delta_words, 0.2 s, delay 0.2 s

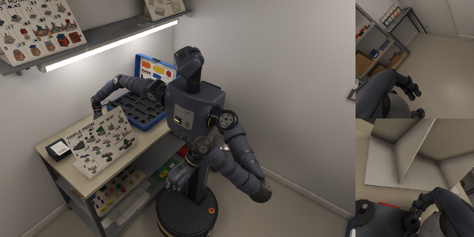R -537 1160 1261, 0 100 0, 29 0 -96, 34, tips 14 22 124, 23 70 125, 6 70 126, -10 41 57, -21 40 52. L 12 807 538, 0 100 0, 85 0 53, 21, tips 15 -29 125, 24 -65 125, 7 -65 125, -10 -41 66, -21 -39 60. Base. Camera 1192, 1 64 77, 100 -2 0

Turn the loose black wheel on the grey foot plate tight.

R right 1 cw 36 close 16t503515497i499494499m500493498r499501499l500501500 L near 1 open 1t500500500i500500500m500500500l499500499 B500500500
